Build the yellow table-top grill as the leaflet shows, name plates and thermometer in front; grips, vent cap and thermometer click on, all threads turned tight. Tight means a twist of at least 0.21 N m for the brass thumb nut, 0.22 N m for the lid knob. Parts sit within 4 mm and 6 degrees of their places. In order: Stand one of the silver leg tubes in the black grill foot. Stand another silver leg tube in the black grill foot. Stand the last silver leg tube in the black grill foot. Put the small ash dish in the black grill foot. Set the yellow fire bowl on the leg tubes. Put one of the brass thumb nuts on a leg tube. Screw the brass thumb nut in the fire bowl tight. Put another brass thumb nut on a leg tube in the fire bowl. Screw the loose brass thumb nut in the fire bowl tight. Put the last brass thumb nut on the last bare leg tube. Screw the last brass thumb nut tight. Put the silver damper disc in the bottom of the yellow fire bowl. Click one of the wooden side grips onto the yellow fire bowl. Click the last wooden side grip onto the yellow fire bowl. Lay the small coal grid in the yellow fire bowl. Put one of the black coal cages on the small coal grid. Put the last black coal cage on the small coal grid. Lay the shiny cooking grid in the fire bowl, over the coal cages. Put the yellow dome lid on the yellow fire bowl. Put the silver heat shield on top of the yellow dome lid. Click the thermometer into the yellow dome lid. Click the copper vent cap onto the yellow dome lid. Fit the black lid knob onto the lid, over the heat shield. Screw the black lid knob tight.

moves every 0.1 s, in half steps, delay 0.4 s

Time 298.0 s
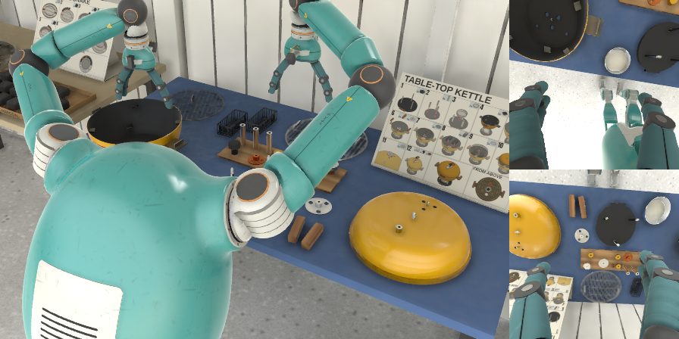C535 R527655565500600501409500542126t500425646i512574647m488574647e556621498 L424667582500600500591500458126t500575645i512426647m488426647e358641571

B516539491
B516538491
B515537491
B515536492
B514534492
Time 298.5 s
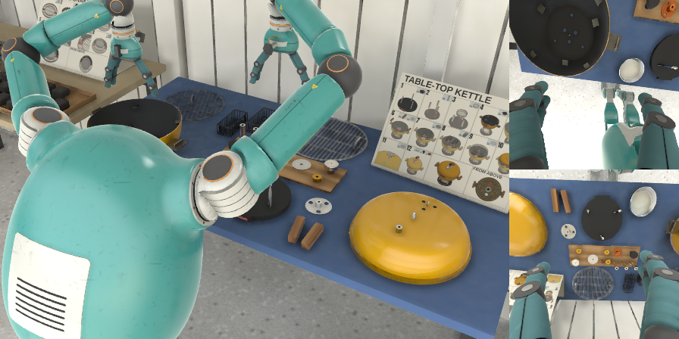C535 R516655577500600501411500545126t500425646i512574647m488574647e542621511 L413667597500600500589500455126t500575645i512426647m488426647e347641591

B513533492
B513532493
B512530493
B511528493
B511526494
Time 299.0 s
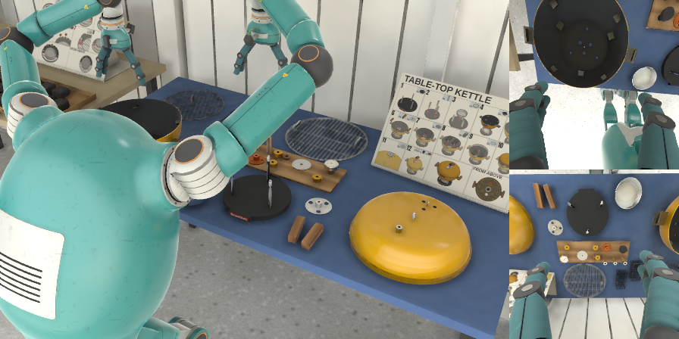C535 R504655592500600501412500548126t500425646i512574647m488574647e529621524 L402667616500600500588500452126t500575645i512426647m488426647e336641610

B510524495
B509521495
B508519495
B507517496
B506514497
